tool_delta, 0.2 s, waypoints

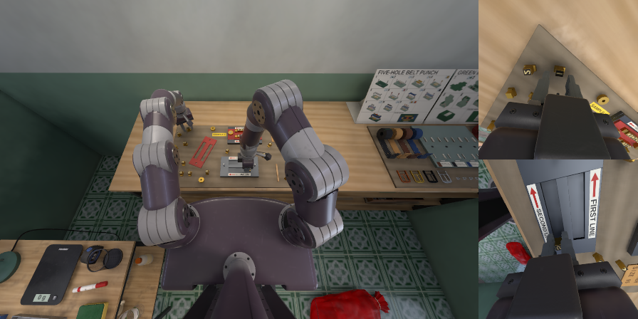R 39 735 342, 0 100 -4, 0 4 100, 15. L -302 739 602, -3 100 7, 88 0 48, 34. Base. Head 0 62. Camera 793, 0 88 47, 100 0 0

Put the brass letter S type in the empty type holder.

R499501507501500500494 L499500512500500499500 B500500500 E500499
